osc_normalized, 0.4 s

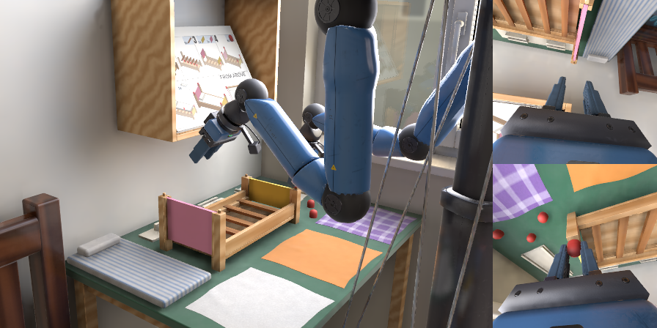R 580 10 883, 24 11 -97, -41 91 0, 25. L 425 377 1045, 58 34 -74, -50 86 0, 36. Base. Camera -739 779 1399, 87 -39 -29, -41 -91 2

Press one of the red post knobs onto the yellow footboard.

[0.000, 0.001, -0.031, 0.000, 0.000, 0.000, 0.99, 0.000, 0.000, 0.000, 0.000, 0.000, 0.000, 0.24, 0.000, 0.000, 0.000]
